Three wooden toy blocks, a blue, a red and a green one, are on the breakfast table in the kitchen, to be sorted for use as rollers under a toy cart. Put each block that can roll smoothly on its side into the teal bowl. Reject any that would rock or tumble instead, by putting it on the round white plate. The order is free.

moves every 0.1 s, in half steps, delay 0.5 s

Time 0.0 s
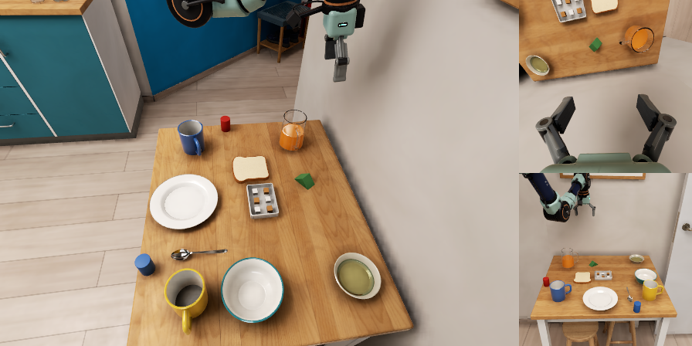C549 R545578397516599498498502600096e466550414

hold
R500504500
R500516500e500516500
R500530500e500532500
R498544500e500544500
R500552500e498546500
R500556500e498548500
R500550500e498546500
R500542500e500542500
R500540500e500542500
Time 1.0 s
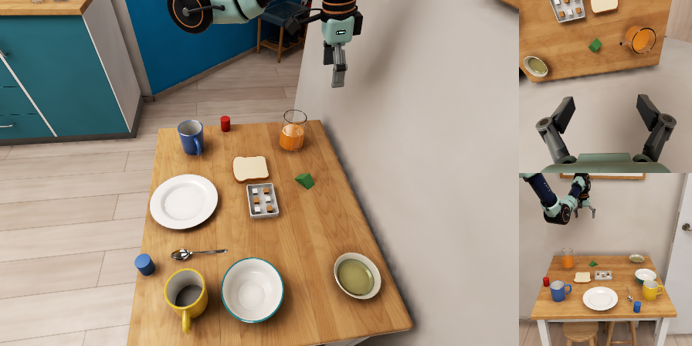C549 R545584397516599498498502600096e466555414

R500542500e500544500
R500542500e500544500
R500542500e500542500
R500540500e500542500
R502534500e504540500
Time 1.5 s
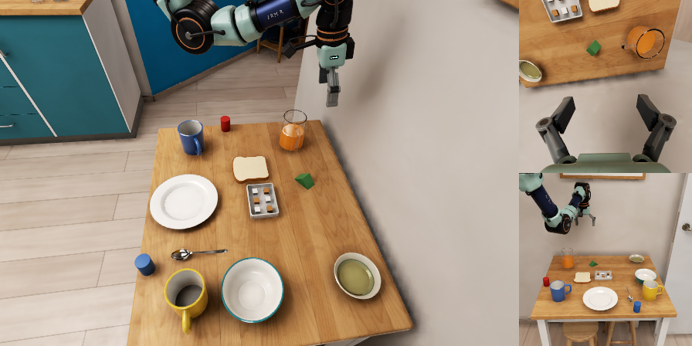C549 R545597397516599498498502600096e465567414

R500522500e504532500
hold
hold
hold
hold
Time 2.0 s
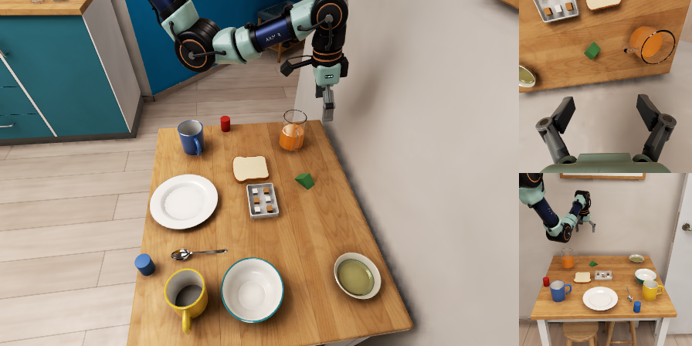C549 R545607397516599498498502600096e465578414

R500502500
R491504493500498500467
R470508479498496500500
R444514463496492498500
R427520451492482497500
R418522444488472497500
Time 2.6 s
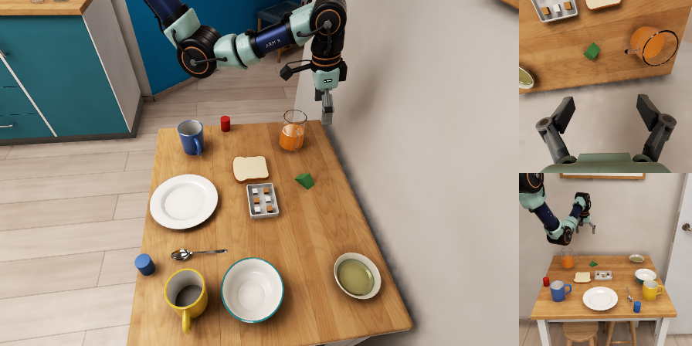C549 R545608397516599498498502600096e466580414

R416522442484466500500
R420520446482466500500
R424520447482466502500
R422522447480466504500
R422522445480466504500
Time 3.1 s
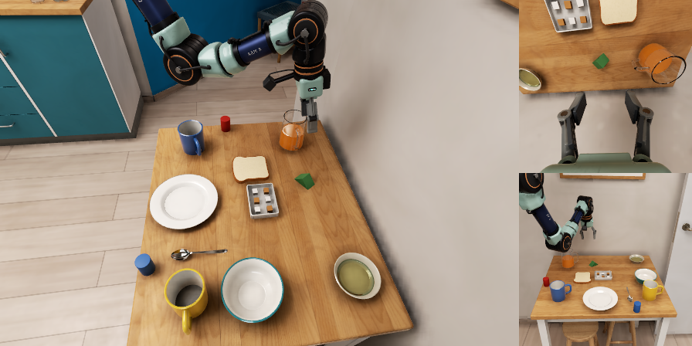C549 R531611388519598495486507599063e453586413

R422522445480466506500
R424520447481466508500
R422520447479466508500
R422520447479468510500
R424522447479468512500
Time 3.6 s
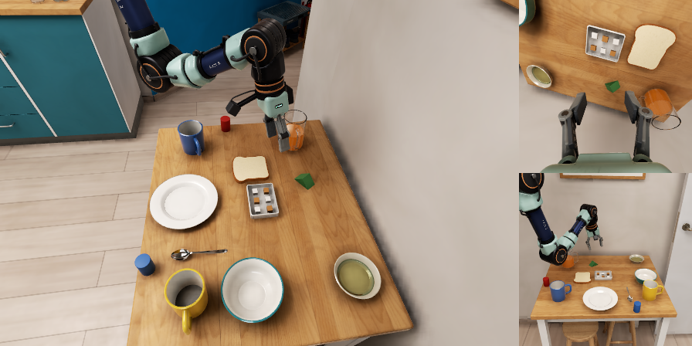C549 R510617374521597486457522587063e436592415

R426522447479468514500
R422522447479468514500
R424520447479470516500
R426520447482470518500
R428520447482470520500
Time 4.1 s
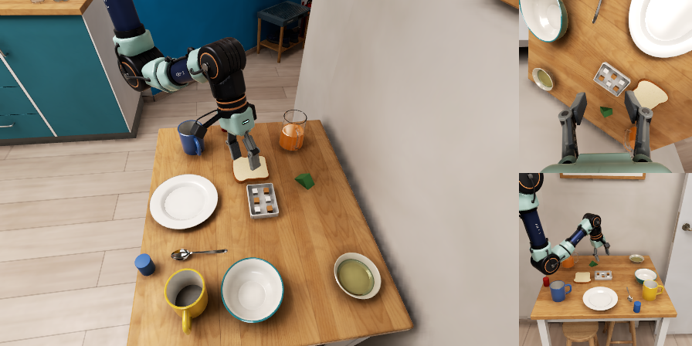C549 R491622361520595476432531566063e424595419

R427522449482472520500
R427522449484472522500
R427522449484472524500
R430522447484472526500
R429524449486472525500
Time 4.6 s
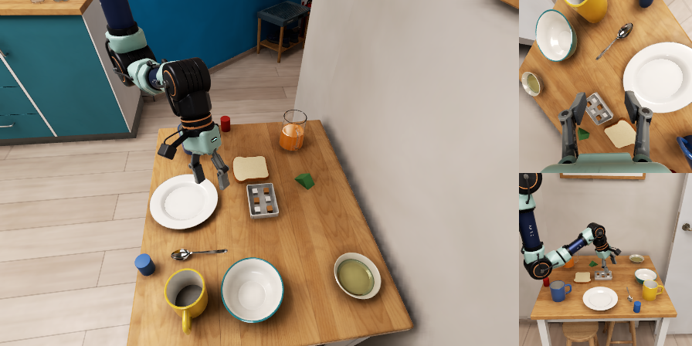C549 R471627347515593466413529539063e417595425

R428524447488474525500
R428526447490478523500
R437528450494484519500
R450528457495492513500
R471524469497496506500
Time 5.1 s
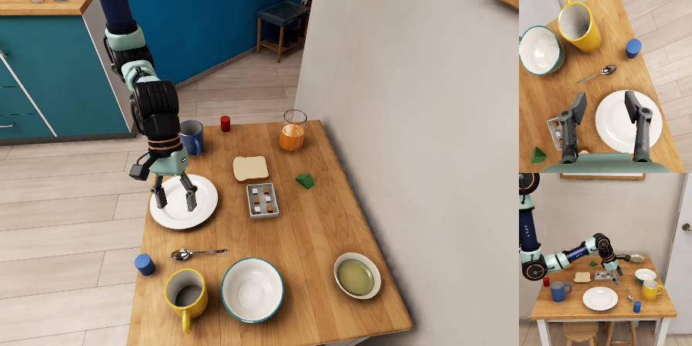C549 R453633334507590457402513512063e416595427

R486518481
R495510490
hold
hold
R499516488
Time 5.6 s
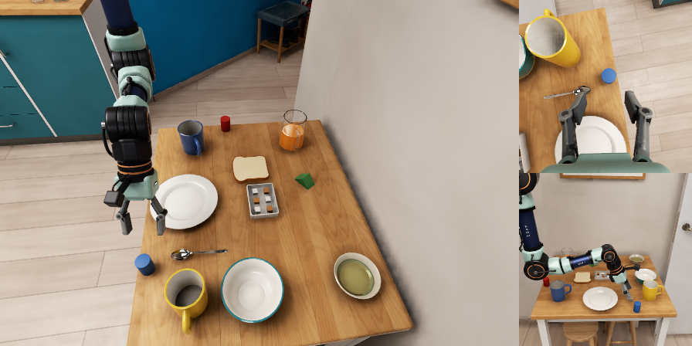C549 R438639323501588453400500499063e417595424

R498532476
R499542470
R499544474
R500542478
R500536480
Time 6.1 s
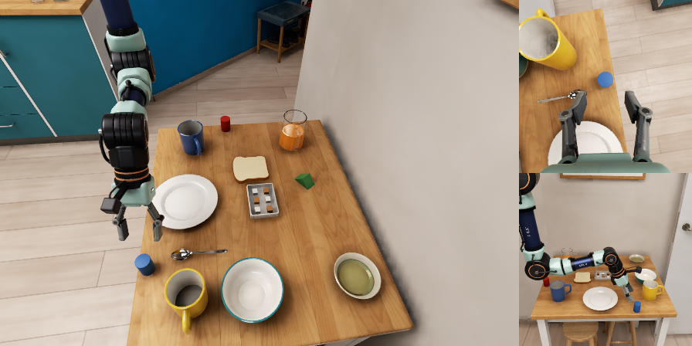C549 R438642321500588453400500499063e418595422

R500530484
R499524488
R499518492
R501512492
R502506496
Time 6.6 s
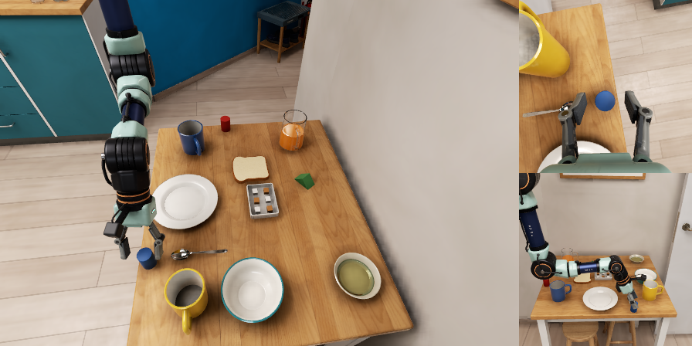C549 R437652315500588453400500499063e419595417

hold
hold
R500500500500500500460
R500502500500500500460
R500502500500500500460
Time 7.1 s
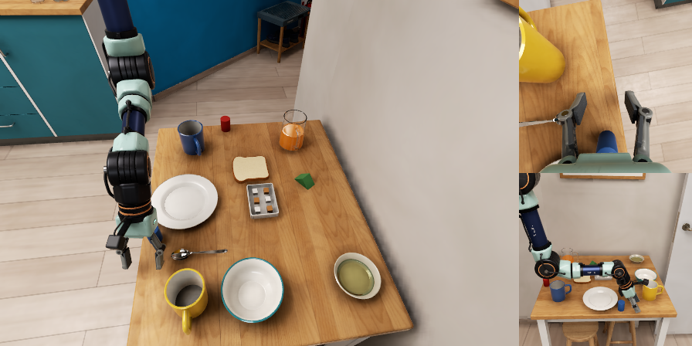C549 R437657312500588453400500499063e420594413

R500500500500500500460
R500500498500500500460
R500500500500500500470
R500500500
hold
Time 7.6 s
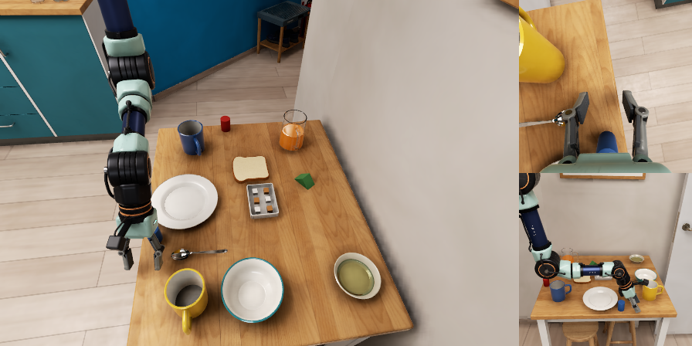C549 R437657312500588453400500499044e420594413

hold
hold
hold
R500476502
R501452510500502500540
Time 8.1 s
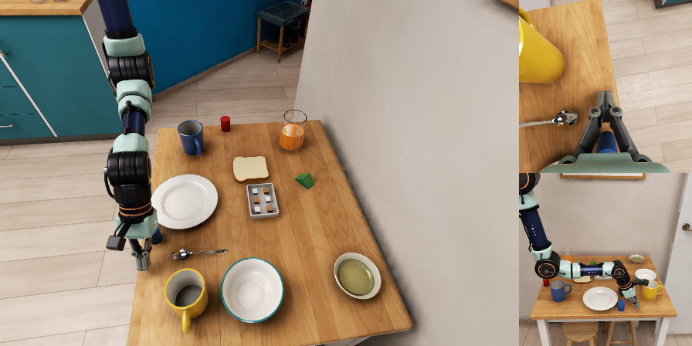C549 R437657312500588453400500499000e420594413

R502444540502506500540
R503446572502510500540
R503454594502514500540
R504458598502516500540
R502470584502514500531
R501478570502510500500
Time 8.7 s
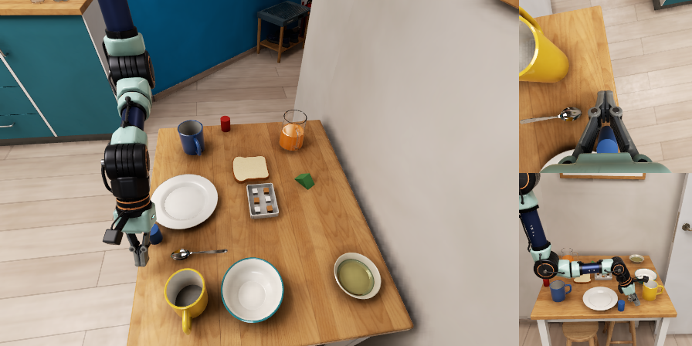C549 R438649315500588453400500501007e419595417

R500494544502506500500
R500506524
hold
R500504504
hold
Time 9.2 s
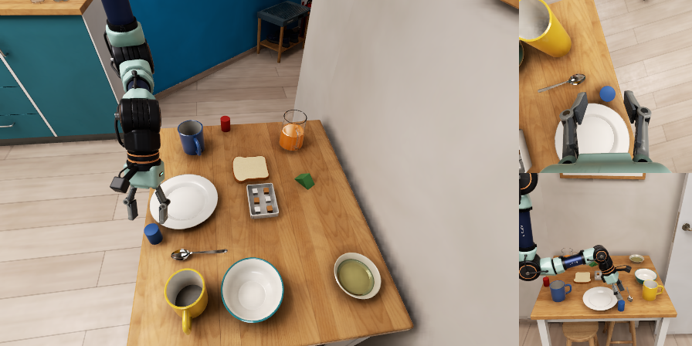C549 R438640337495589454401500512063e413594434

hold
R497518492
R496534484
R496544480
R498544480
R498540480
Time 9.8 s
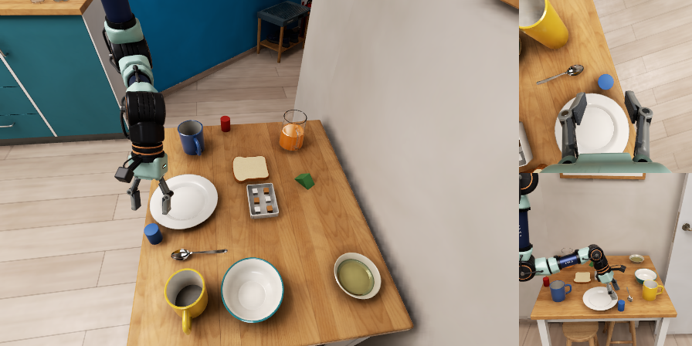C549 R439640341494589455401500513063e412594437

R498536482
R499528486
R499524488
R497518492
R499512494500500500460
